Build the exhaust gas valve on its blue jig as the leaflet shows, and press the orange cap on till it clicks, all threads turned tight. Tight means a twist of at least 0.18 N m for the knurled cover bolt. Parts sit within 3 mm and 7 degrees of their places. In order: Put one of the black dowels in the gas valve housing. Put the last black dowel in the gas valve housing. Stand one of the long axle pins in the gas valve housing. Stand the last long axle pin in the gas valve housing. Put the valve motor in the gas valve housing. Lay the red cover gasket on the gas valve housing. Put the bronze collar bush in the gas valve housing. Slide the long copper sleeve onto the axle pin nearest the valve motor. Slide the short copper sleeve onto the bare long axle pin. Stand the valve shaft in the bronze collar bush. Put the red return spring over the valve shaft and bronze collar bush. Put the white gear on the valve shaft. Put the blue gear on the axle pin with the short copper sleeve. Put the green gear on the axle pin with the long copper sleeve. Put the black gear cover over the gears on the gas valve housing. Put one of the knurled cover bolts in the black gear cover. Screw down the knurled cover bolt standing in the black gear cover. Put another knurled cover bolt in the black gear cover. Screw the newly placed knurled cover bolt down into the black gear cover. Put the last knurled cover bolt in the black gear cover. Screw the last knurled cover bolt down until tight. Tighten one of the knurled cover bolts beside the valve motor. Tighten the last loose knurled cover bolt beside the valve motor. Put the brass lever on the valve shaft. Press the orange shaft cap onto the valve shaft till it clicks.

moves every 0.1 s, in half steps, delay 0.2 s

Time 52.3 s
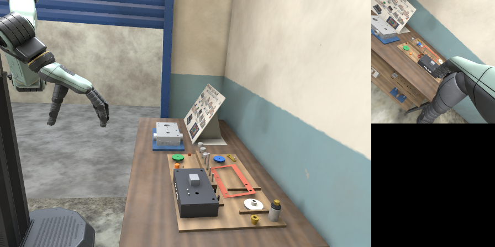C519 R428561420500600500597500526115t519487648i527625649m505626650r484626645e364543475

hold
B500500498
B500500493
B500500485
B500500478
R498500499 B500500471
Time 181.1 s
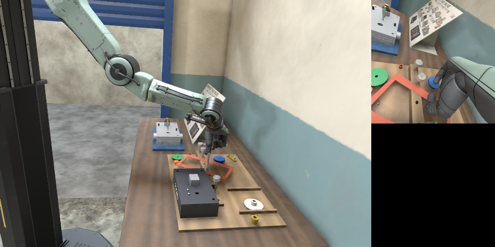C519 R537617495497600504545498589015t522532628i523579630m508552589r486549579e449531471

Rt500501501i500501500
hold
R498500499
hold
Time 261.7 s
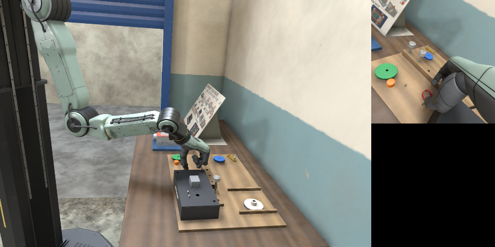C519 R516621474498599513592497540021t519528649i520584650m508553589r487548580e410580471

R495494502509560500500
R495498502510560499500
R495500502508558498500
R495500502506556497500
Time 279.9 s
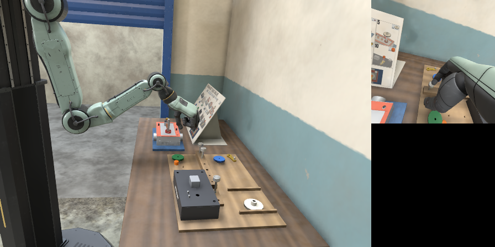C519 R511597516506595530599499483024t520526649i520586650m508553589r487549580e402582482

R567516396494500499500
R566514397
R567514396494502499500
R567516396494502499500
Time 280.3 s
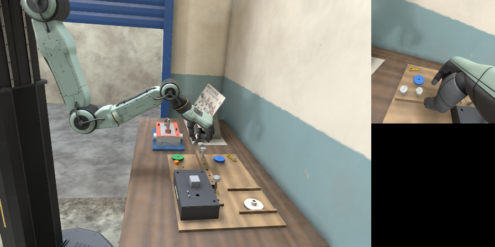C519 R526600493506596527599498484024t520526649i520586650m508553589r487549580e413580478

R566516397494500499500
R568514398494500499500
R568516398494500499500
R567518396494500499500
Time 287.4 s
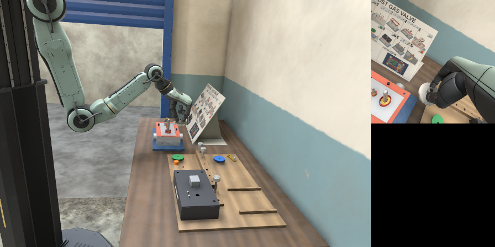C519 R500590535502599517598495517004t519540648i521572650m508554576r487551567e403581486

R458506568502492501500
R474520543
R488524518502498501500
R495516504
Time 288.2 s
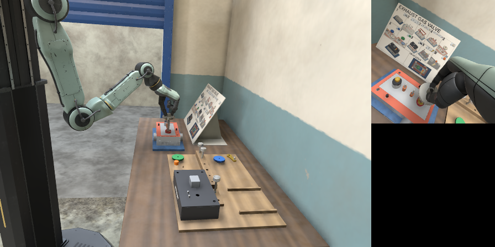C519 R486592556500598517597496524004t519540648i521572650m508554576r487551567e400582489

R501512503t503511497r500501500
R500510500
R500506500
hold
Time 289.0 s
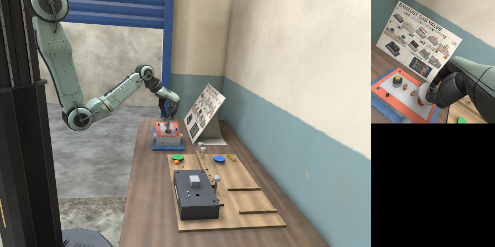C519 R486595556500598518597496524004t520540648i521572650m508554576r487552567e399582489

R498538499
R500538500
R500536500
R500530500
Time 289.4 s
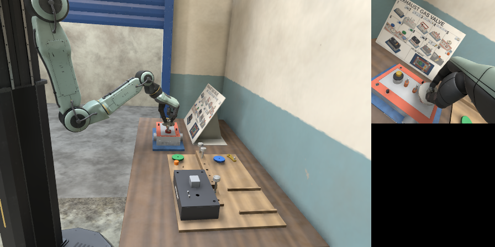C519 R486602556499598518597496524004t520540648i521572650m508554576r487552567e396582486

R498520499
R500508500
R500502500
hold
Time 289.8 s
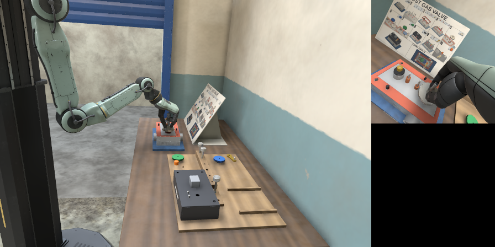C519 R486609556500598518597496524004t520540648i521572650m508554576r487552567e394583485

hold
Rt501506499i501495499
Rt500501500i500499500
Rt500499500i500501500
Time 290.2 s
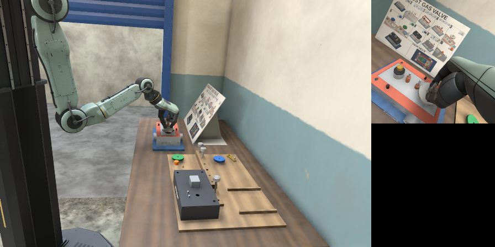C519 R486609556500598518597496524004t520540648i521572650m508554576r487552567e394583485

hold
Rt500499500i500501500
hold
Rt500495499i499505499m500500501r500500501
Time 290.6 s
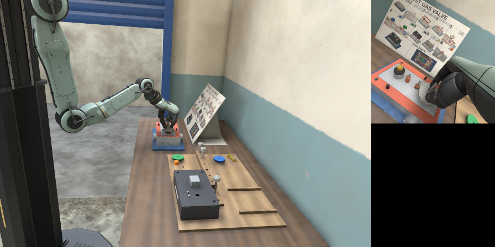C519 R486609556500598518597496524007t520538649i521574651m508554576r487552567e394583485

R500498500t500494500i499506500m500501504r500498505
R500486500i499505500m500500506r500497508
R500474500m500496507r500497508
R500480500m500498507r500499506
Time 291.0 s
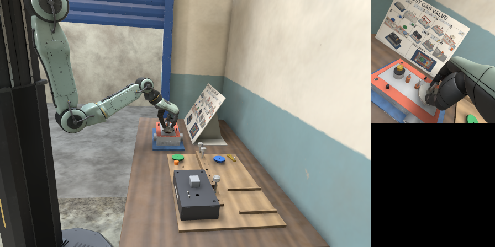C519 R486609556500598518597496524013t520534648i520578650m508554578r487551569e394583485

Rm500500506r500500504
Rm500502504
Rm500500503
Rm499500502r500500501
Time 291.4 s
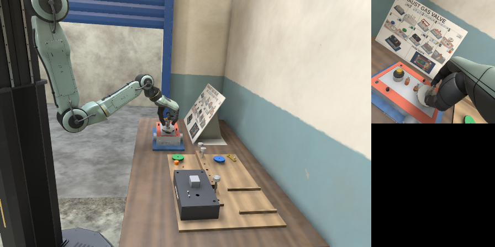C519 R486605556500598518597496524016t520532649i520581650m508552586r487548578e395583486

Rt499496501i500506501m499500506
Rt499482502i499521502m499502523
Rt499467501i506532501m498526548
Rt500464498i507532498m497564551
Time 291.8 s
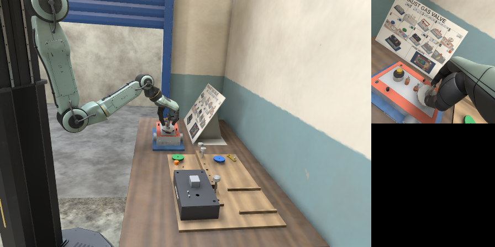C519 R486605556500598518597496524020t519529649i520585651m508552593r487549580e395583486

Rt501474496i509522497m500560532
Ri506512497m503538508
Rm503519501
Rt500498500
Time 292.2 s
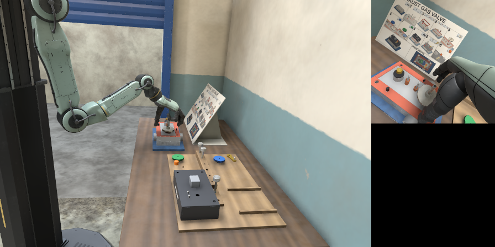C519 R486605556500598518597496524108t519490648i529623650m506612650r487549580e395583486

Rm500506500
hold
R501496498t500507501i500501499m500499499
R504478489498498499500t500510501i500497499m500495500
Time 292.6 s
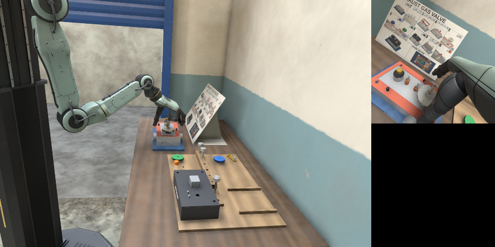C519 R486605556500598518597496524115t519487647i530621651m508625650r487549580e395583486

R512458475498494499500t500511501i500495499m500492500
R531456449496488500500t500510500i501492499m500490500
R550464423494482499500t500510500i501492499m500490500
R568478412494480499500t500511500i500491500m500490500
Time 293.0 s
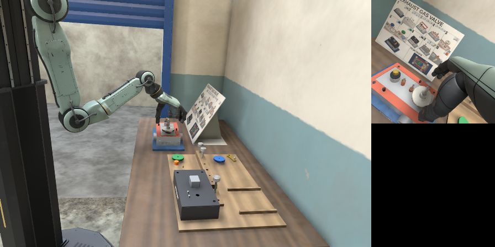C519 R488600552500599517596496527099t520498649i530615650m508618650r487549580e396582486

R577490410492480498500t500511500i500490500m500490500
R585498417492480498500t500505500i500490500m500489500
R590504424492480498500t500503500i500495500m500490500
R595508432493482496500t500503500i500496500m500495500
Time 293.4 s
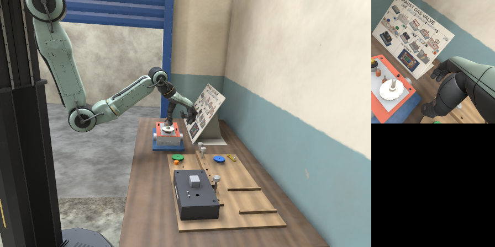C519 R503596533499599511591496542073t520512649i531603650m508605650r487549580e405581485

R600514436493484496500m500497500
R603522443493484496500t500501500
R601530451494484494500t500505500i500496500m500496500r500500498
R593542460494488494500t499500500i500499500m501500500r500499500
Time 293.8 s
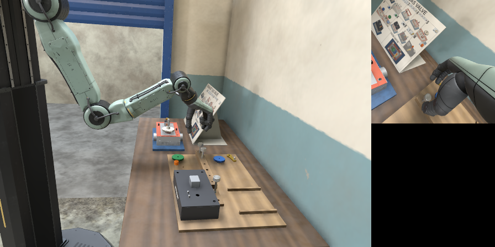C519 R525598518499600506584498555064t520515649i531597650m508598650r487549580e422576483

R583552466496490495500t499500500r500500501
R569562474497490496500t500499500m500501500r500500501
R555574480497494496500i500501500
R533572491498496495500
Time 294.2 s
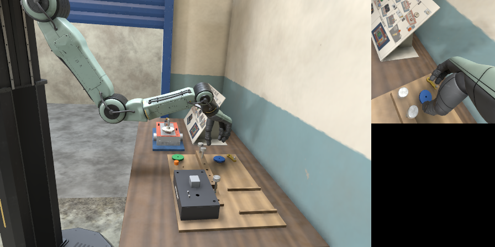C519 R544608508500600503578498563062t519516649i531596650m509597650r487548580e438568481

R514556496
R503532502
hold
R497504501
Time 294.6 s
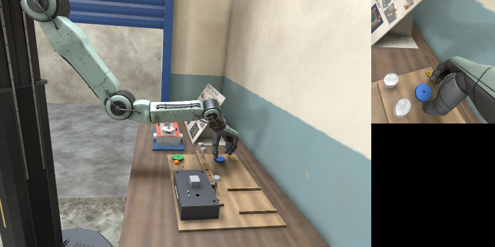C519 R551622506501600502575497566062t519516649i531596650m508597650r487548580e444564479

hold
hold
hold
R492512510
R487526516
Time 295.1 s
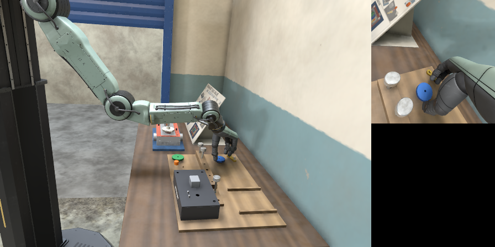C519 R551623506502600502576497565062t519516649i531597650m508597650r487548580e444565479

R489528512
R495520504
hold
hold
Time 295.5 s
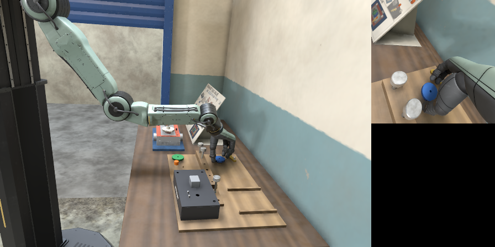C519 R549627508502600502576497565062t519516649i531597650m508597650r487548580e442566480

hold
R500500500
Rt500502500i500498500m500498500
Rt500505500i500495500m500495500
Ri500495500
Rt500505500i500495500m500495500
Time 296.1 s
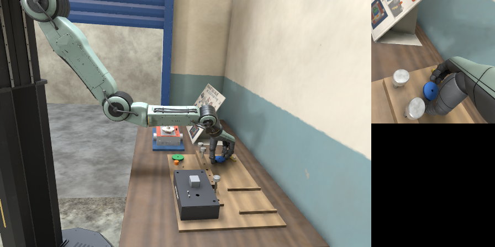C519 R549628508502600502576497565061t519516649i531596650m508596650r487548580e442566480

Rt500504500i500495500m500495500
Rt500504500i500495500m500495500
Rt500504500i500495500m500495500
Rt500499500i500495500m500501500
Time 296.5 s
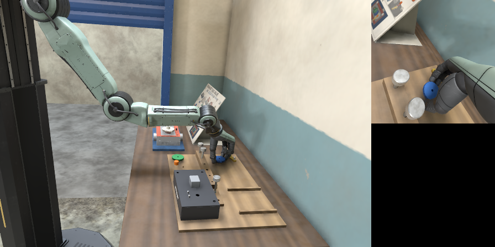C519 R549628508502600502576497565048t520522649i531589650m508590650r487548580e442566480

Rt500503500i500499500m500499500
Rt500508498i499498499m500497499r500500498
Rt501514498i499496499m500494499r500500496
Rt501514498i499494499
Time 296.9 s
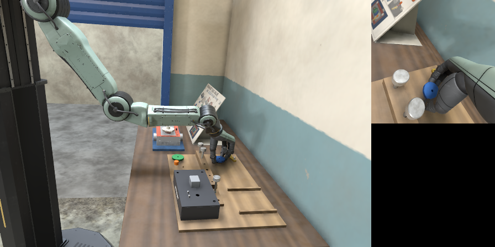C519 R549628508502600502576497565046t519522649i531586650m508588650r487548580e442566480

R500498500t501513498i500493499m500493498r500500496
R500480500r500500497
R497458501r500500497
R488430509499502502500r500501497
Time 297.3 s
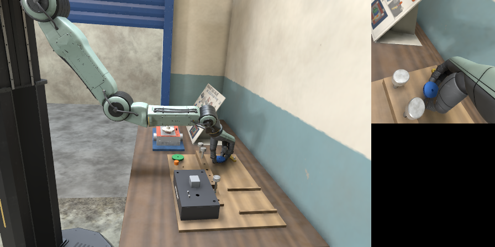C519 R549628508502600502576497565043t520525649i531586650m508588650r487548575e442566480

R477408521
R460404539500504500500r500501497
R442414555500506500500
R429428566499506502500r500501497
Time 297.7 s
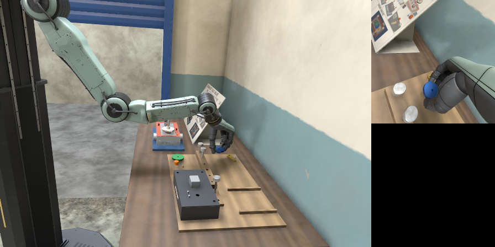C519 R546614510502600502576497565043t520525649i531586650m508587650r487549571e440567481

R422440573501506503500
R418454578501506503500
R414462580499506502500r500501499
R411468581499506502500
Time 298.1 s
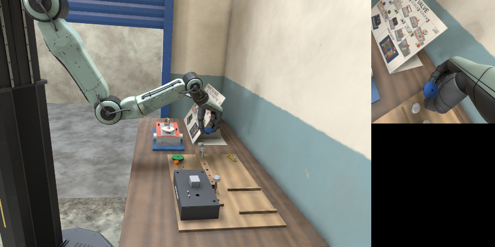C519 R532597524503600502579496561043t520525649i531586650m508587650r487550568e430572486

R410474583501506503500
R410482583501508503500
R410488583501508503500
R410498583502506501500
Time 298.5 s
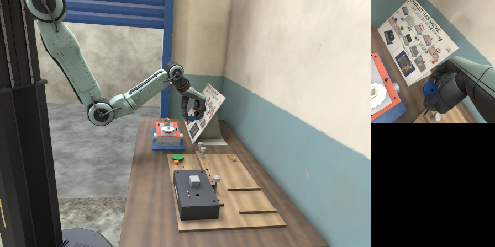C519 R513590542503600501582497557043t520525649i531586650m508587650r487551567e420576492

R414510580500506500500
R427530569499506502500
R444550551501504503500
R467554530
